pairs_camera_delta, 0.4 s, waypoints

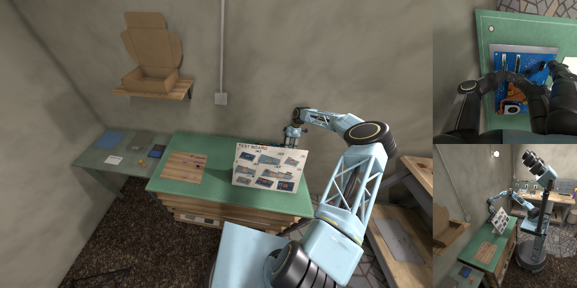R 548 -6 1134, -2 70 72, -15 71 -69, 0, tips 0 -11 175, 30 94 177, 0 7 177, -30 95 176. Base. Head 15 48. Camera 1741, 0 -67 -74

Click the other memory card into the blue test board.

position x=+2 y=+2 z=+2 rotation rx=+0.1 ry=+0.3 rz=+0.0 grip=+1 thumb thumb_x=+0 thumb_y=+12 thumb_z=-5 index index_x=+0 index_y=+0 index_z=+0 middle middle_x=+0 middle_y=-19 middle_z=-9 ring ring_x=+0 ring_y=+0 ring_z=+0 | base forward=+0 left=+0 turn_left=+0.1
